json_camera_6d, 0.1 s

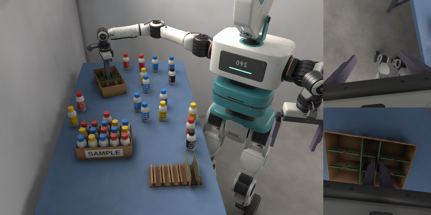R -323 -193 1695, -1 81 59, -39 -55 74, 12. L 466 133 1007, 0 80 60, -99 -10 13, 128. Base. Camera 919, 0 -80 -60
{"right": {"position": [-0.323, -0.193, 1.695], "rotation": [-0.922, 0.224, -0.315, -0.386, -0.546, 0.743], "gripper": 0.012}, "left": {"position": [0.466, 0.133, 1.007], "rotation": [-0.168, 0.588, -0.791, -0.986, -0.102, 0.133], "gripper": 0.128}, "base": [0.000, 0.000, 0.000]}

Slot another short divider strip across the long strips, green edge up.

{"right": {"position": [-0.320, -0.217, 1.672], "rotation": [-0.919, 0.232, -0.319, -0.394, -0.551, 0.736], "gripper": 0.012}, "left": {"position": [0.466, 0.132, 1.007], "rotation": [-0.168, 0.588, -0.791, -0.986, -0.103, 0.133], "gripper": 0.128}, "base": [0.000, 0.000, 0.000]}
